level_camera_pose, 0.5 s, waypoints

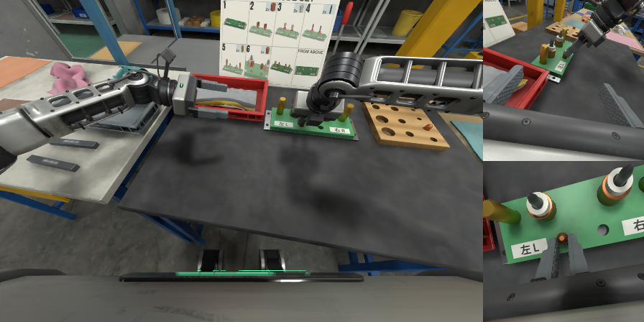R 194 335 386, 8 88 46, 98 0 -18, 14. L -51 266 392, 98 21 7, 7 0 -100, 110. Base. Head 0 55. Camera 1204, 0 82 57, 100 0 0
R548584346508588546598500482014 L487567348598521507507500400110 B500500500 E500500

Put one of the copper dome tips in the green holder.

R548585346508588546598500483008 L487566348
